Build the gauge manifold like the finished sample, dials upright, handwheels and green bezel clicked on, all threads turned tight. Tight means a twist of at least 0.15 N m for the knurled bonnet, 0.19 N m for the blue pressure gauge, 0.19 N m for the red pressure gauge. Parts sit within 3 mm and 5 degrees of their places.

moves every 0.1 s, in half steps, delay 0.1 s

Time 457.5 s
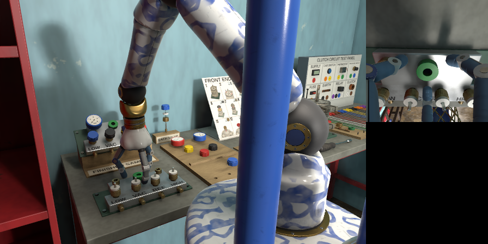C517 R467595430500600500600500500068t500458646i536521647m464522647e501474385

R503474503
R513464520500498500500
R524462542500496500500
R538468568500494500500
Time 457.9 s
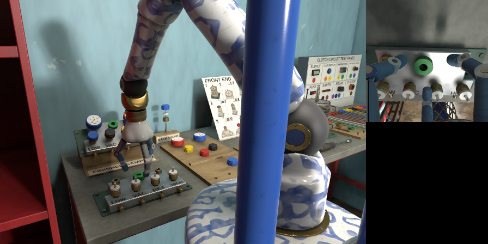C517 R469589433500600500600500501069t500458646i537521647m463522647e503472385

R548476583500492500500
R553484589501492498500
R554488591501492498500
R554492593500492500500
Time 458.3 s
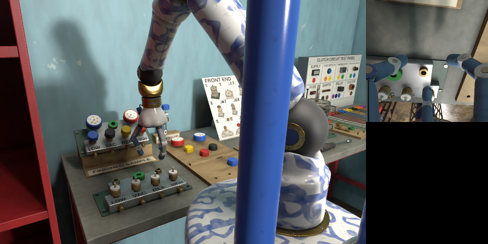C517 R479584451500600500600500507069t500458646i537521647m463522647e508472392

R554496593500492500500
R554500591500492500500
R554502591500492500500
R552502591502494501500
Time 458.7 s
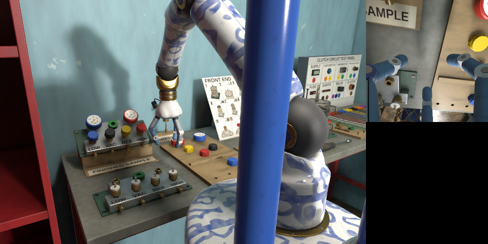C517 R491583472500600499599500513069t500458646i537521647m463522647e511477405

R552504593502492501500
R552506591500492500500
R554508591500492500500
R554510591502492501500
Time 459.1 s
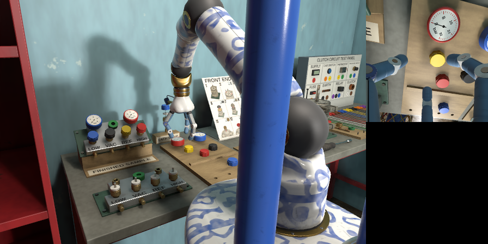C517 R502584492500600499598500519069t500458646i537521647m463522647e515486419

R552510591502494501500
R551512588502494501500
R547514581502492501500
R537512564502492501500
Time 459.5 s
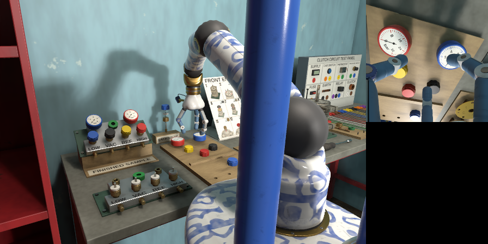C517 R514586511500600499597500524069t500458646i537521647m463522647e522500433

R526510549
R514506526502498501500
hold
hold
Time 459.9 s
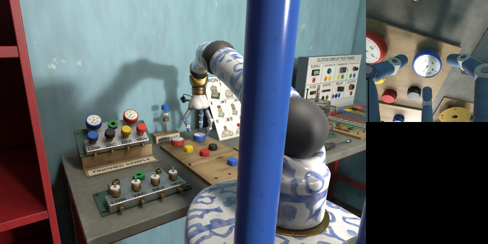C517 R519588520500600500596500527069t500458646i537521647m463522647e528512441

hold
R503520497500488500500
R506540493500480500500
R503540495500486500500
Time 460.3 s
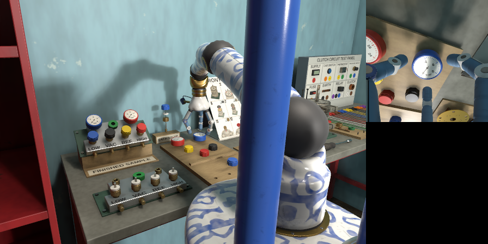C517 R519591520500600500594500533069t500458646i537521647m463522647e528512441

R502526499
R500512500500498500500
hold
hold
